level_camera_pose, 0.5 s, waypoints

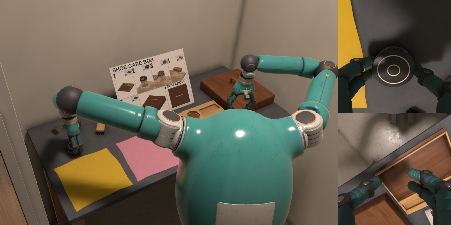R 354 934 1187, 0 100 0, -100 0 -4, 42, tips 0 -30 145, 12 29 147, -12 29 147. L -374 1114 1108, 0 100 1, -54 -1 84, 57, tips 0 36 145, 12 -38 146, -12 -38 146. Base. Camera 1145, 3 63 77, 100 -5 0
R589734547500600500400500496042t500500500i500500500m500500500 L407779527500600501446499584057t500500500i500500500m500500500 B500500500

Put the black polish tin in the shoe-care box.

R589734547500600500400500496041 L424761534500600500446500584042t500479495i500518497m500519497
